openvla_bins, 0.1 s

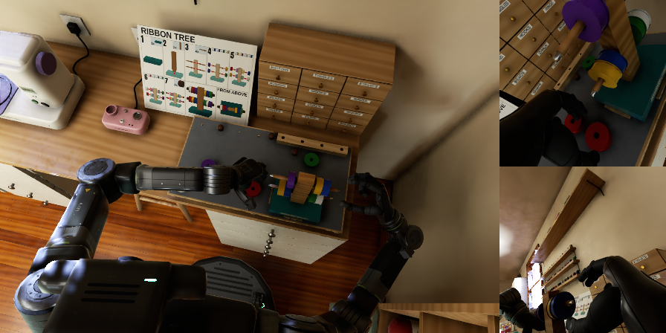R 271 71 890, -97 -23 10, 16 -87 -47, 58, tips 15 10 124, 23 83 126, 6 83 125, -10 40 66, -21 39 60. L 9 55 1024, 4 41 91, -71 66 -27, 58, tips 15 -10 124, 24 -83 126, 6 -84 126, -10 -40 66, -21 -39 60. Base. Camera 1059, 0 -39 -92

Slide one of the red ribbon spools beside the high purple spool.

128 128 128 128 128 128 156 128 128 128 128 128 128 128 128 128 128 128 128 128 128 128 128 129 129 130 127 130 155 128 128 128 128 128 128 128 128 128 128 128 128 128 128 128 128 128 128
